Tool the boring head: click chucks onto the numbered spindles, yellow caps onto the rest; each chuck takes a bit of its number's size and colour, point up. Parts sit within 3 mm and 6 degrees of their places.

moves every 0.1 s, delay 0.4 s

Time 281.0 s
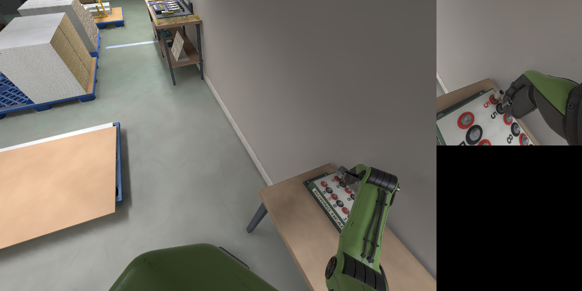C553 R638661325504600503571495571006t515537624i524558625m507559625r490543555e579620244 E532553

R499504499
R498509499
R498514498499499500500t501512496m500493497
R498519496t501513495i498493497m500492496
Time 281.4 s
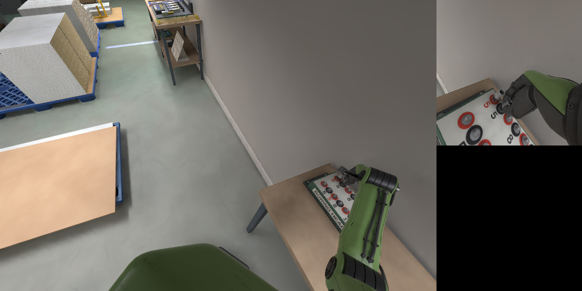C553 R638661325504600503571495571007t515537624i524558625m507559625r490543555e579620244 E532553

R497522496t501515495i498492497
R497525495t502516494m500492497
R497525495
hold
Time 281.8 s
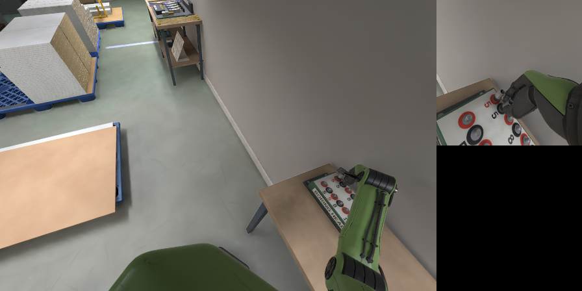C553 R639663325506600505570492571006t515537624i524558625m506559624r490543555e579620245 E532553

hold
R500528497t502518493i498490496m500490496r500500501
R501530498t504527487i497485494m499485493
R501531498t504529486i497485494
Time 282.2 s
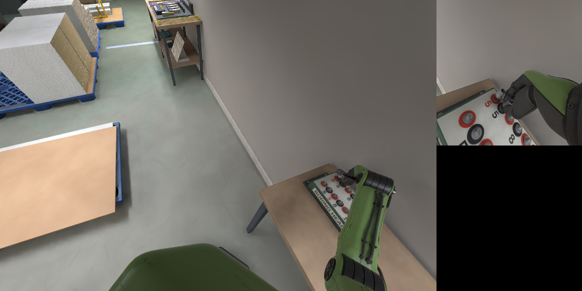C553 R639663326507600506570491571006t515538623i524558625m506560625r490543555e580620245 E532553

Rt504529487m499485494
hold
hold
R503526498
R504521499
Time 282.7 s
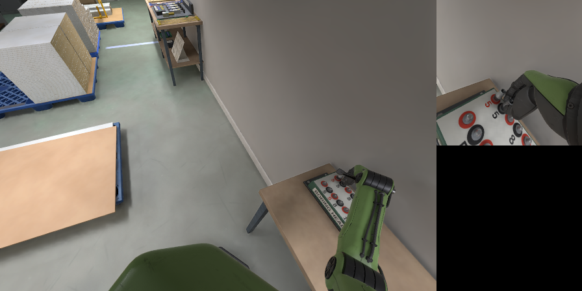C553 R640663327507600506569491571005t513537623i523557624m505559624r490543556e581620246 E532553

R506511501497501503500
R507502503
R508497504
R508494504
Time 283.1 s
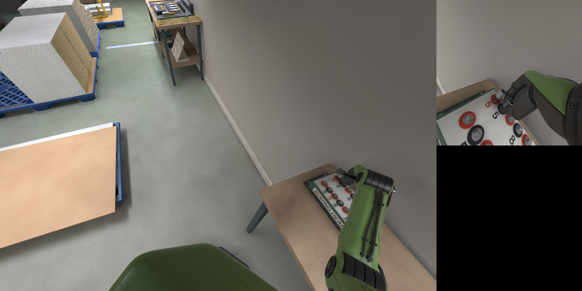C553 R640663326506600505570492571005t513537623i523556624m505558624r490543556e581620246 E532553

R507493504t505533485i498488495m501489494
hold
hold
hold
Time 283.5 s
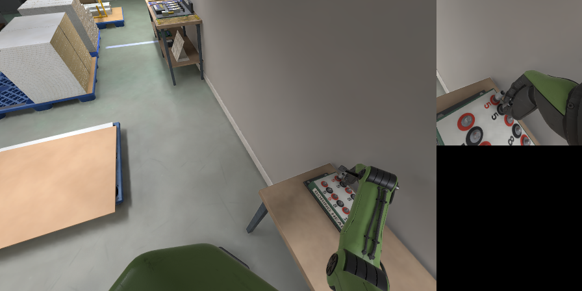C553 R639662326503600502570496571006t514534624i523555624m505555624r490543556e580618246 E532553

E498500
E482499
E454496
E419493
R505494504 E390490
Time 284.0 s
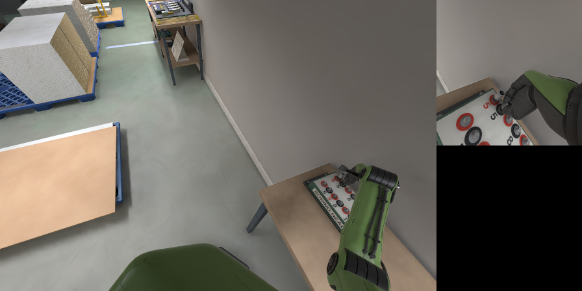C553 R639662326503600501570497571006t515534625i523555624m507555624r490543556e580618246 E532553

E373489
E371489
E386491
E416493
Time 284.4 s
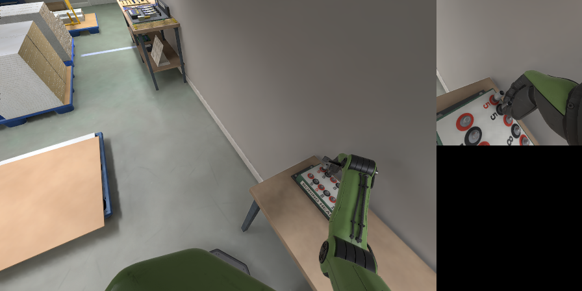C552 R616663352503600502554497584006t515534625i523555624m507555624r490543556e575619262 E520552

hold
hold
hold
hold
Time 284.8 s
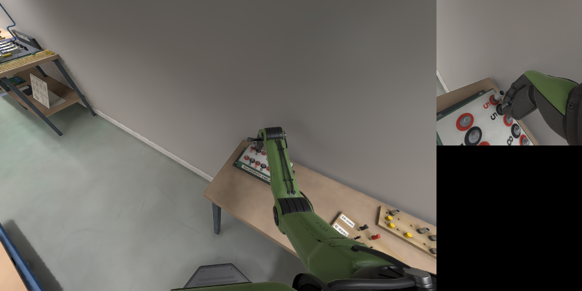C550 R539663391502600503504497600006t515534625i523555624m507555624r490543556e549620292 E489549

Ri498489495m499490494
hold
hold
Rt501522492i499493498m499494497
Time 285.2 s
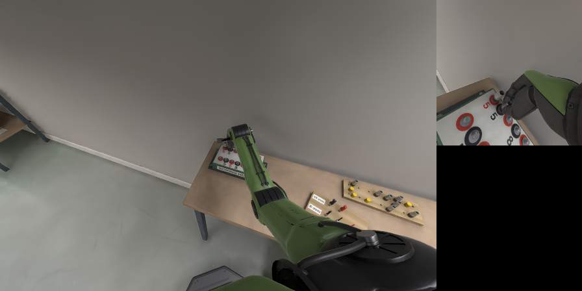C549 R520664393501600504493497600006t515534625i523555624m507555624r490543556e541620297 E483549

Rt500504499i500499500m500499500
Rt500499500i500502500m500501500
Rt500498500i500503500m501503500
Rt500499499i500505500m500505500
Rt500500498i500505500m500506500r500499501
Rt500503499i500505501m500505501r500498505
Rt500504499m500504501r500499505
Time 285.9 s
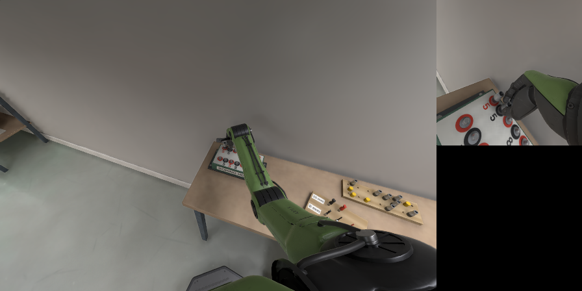C549 R520663394501600504493496600012t515528626i524555624m506555624r490543556e541620297 E483549

R500497501500500500500t500506499i500502501r500499505
R500490501500501500500t500507499i500501500r500499505
R502482498i500501500
R505476493500503501500t500508498r500499503
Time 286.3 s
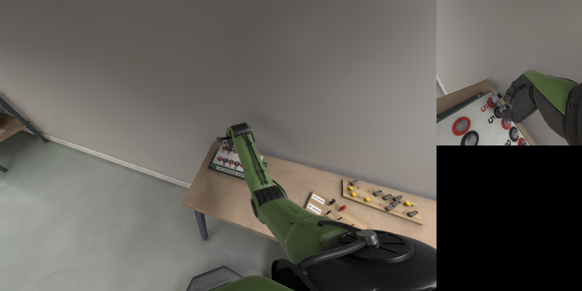C549 R520662395501600505493495600021t515526625i524561625m507562625r490542559e541619297 E483549

R509479487498505501500t500504499
R511489483498505501500t500499500
R510497485499504500500t500497501
R506500492499502500500
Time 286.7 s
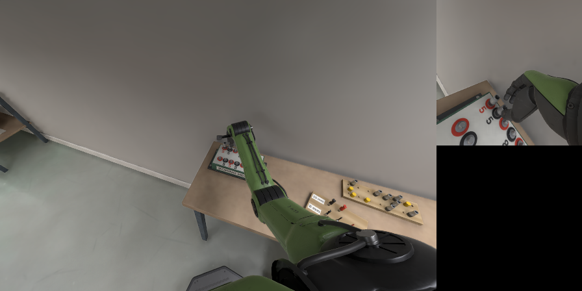C549 R521656393501600505495495600016t515532624i524563625m506563625r490541565e542620296 E483549

hold
hold
hold
B499500498
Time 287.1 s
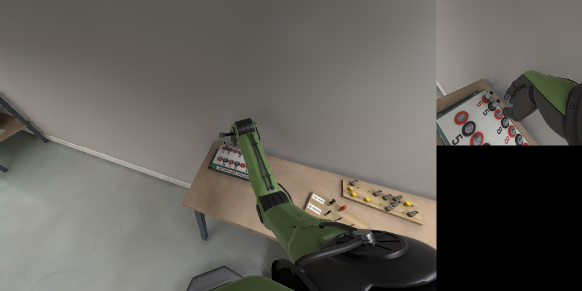C549 R525653388500600503501497600017t515531624i524563625m506563625r490540566e545622293 E483549

B493500488
B485500471
R502499498 B477501454
R503498496 B471502441
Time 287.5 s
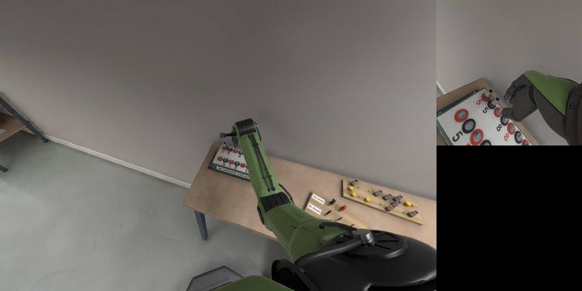C549 R525653388500600503501497600018t515530624i524563625m506563625r490540566e546622293 E483549

B466502433
B464502431
R499499500 B464502431
B467502436
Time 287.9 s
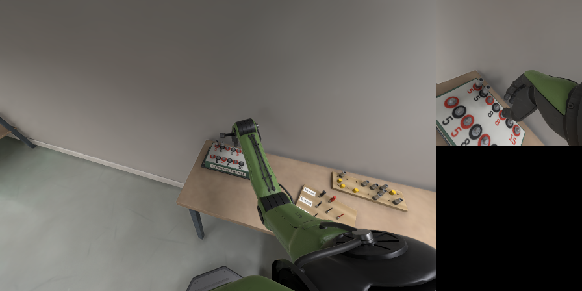C549 R525653387501600503501497600018t515530624i524563625m506563625r490540566e548622290 E483549

R500500500 B473502446
B480501460
R498501502 B488501478
B497501491
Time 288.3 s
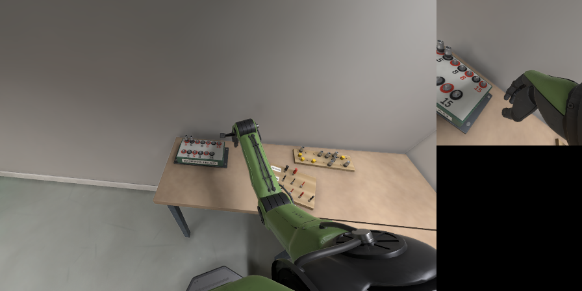C549 R525653388500600503501497600018t515530624i524563625m506563625r490540566e548622291 E483549

R497501502 B509501490
B521500477
R501502503 B532499459
B541499446
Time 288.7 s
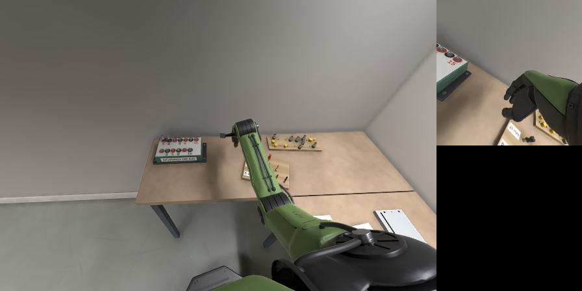C549 R524653388500600503501497600018t515530624i524563625m506563625r490540566e545622294 E483549

R502501501 B549498438
B555497430
B558496425
R501501501 B559496424
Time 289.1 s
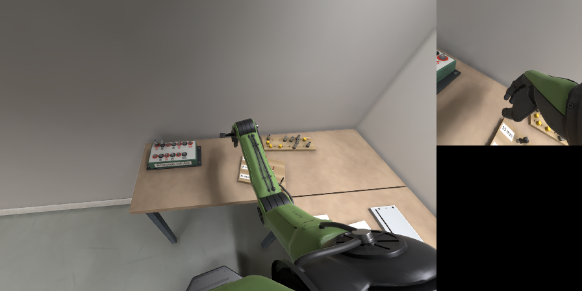C549 R525653388500600503501497600018t515530624i524563625m506563625r490540566e546622294 E483549

B556496428
B552497433
B545497443
B537498454
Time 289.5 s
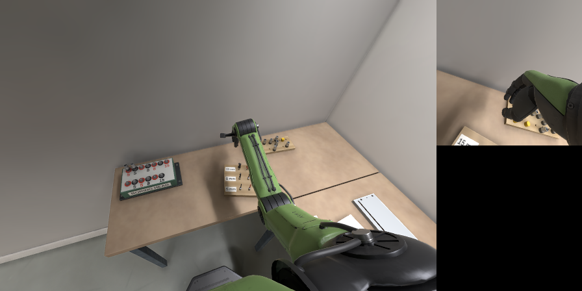C549 R525653388500600503501497600018t515530624i524563625m506563625r490540566e547622295 E483549

R500499498 B526499467
R499498498 B515499482
hold
R499498498
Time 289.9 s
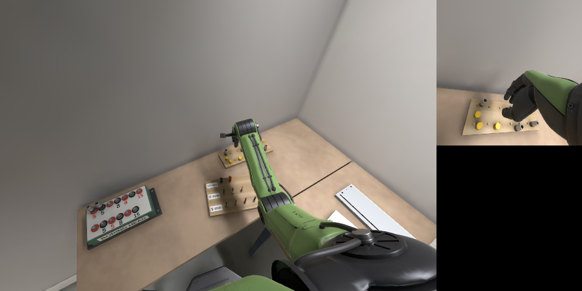C549 R525653387500600503501497600018t515530624i524563625m506563625r490540566e546622294 E483549

hold
hold
hold
hold
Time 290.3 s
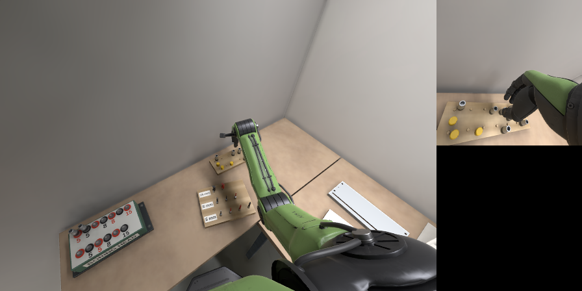C549 R525653387500600503501497600018t515530624i524563625m506563625r490540566e545622293 E483549

hold
R500499499
hold
hold
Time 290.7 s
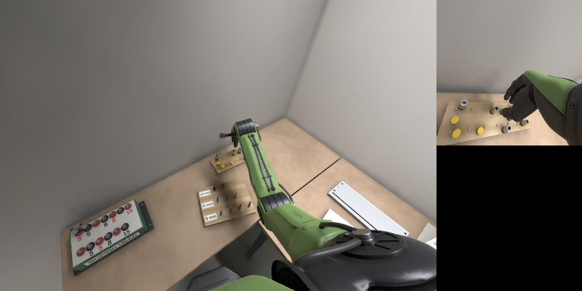C549 R525653388500600503501497600018t515530624i524563625m506563625r490540566e545622293 E483549

R500507504 B500500500
R500514507
R500526510500499500500
R500536511
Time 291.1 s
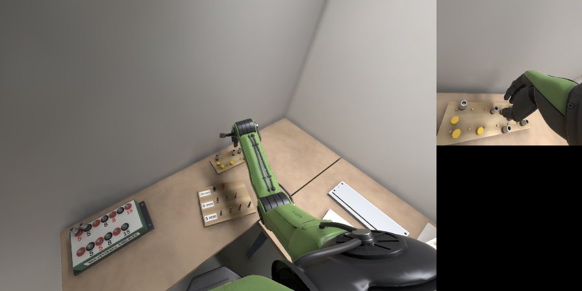C549 R525653388500600503501497600018t515530624i524563625m506563625r490540566e545622293 E483549

R500539507500498500500
R500534503
R500525500501499500500
R500515499
